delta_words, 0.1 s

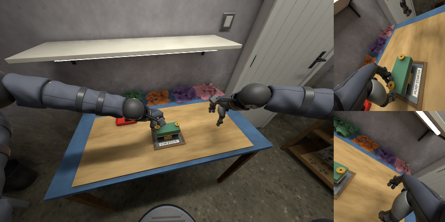R 229 381 366, -1 100 0, -4 0 100, 70, tips 15 4 124, 24 89 125, 6 89 125, -10 40 66, -21 39 60. L -49 446 356, 0 100 0, -49 -1 -87, 30, tips 15 -24 124, 24 -69 125, 6 -69 125, -10 -40 66, -22 -39 59. Base. Head -2 43. Camera 566, 0 69 73, 100 0 0

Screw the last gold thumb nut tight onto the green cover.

R right 1 open 1t500500500i500500500m500500500r500500500l499500500 L right 1 away 1 ccw 25 close 1t500500500i500500500m500500500l500500500 B500500500
